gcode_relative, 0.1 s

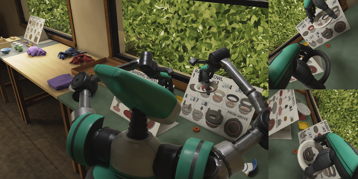R 575 -100 1127, 3 2 -100, 86 51 3, 96, tips 15 -13 123, 21 106 124, 4 105 126, -13 103 122, -28 100 104. L 435 46 1125, 1 1 -100, -98 22 -1, 96, tips 15 17 121, 21 -108 123, 4 -107 125, -12 -105 122, -27 -98 106. Base. Camera -580 -358 1713, 78 43 -45, 45 -89 -6

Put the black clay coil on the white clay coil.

T1 G91 G1 X0.0 Y0.0 Z0.0 A0.0 B0.0 C0.0 S88.0
T2 G91 G1 X0.0 Y0.0 Z0.0 A0.0 B0.0 C0.0 S94.0
T2 M100 (thumb) -0.5 -1.6 0.2
T2 M100 (index) 0.4 -1.1 -0.1
T2 M100 (ring) 0.3 0.1 0.9
M100 (base) 3.0 14.0 0.0
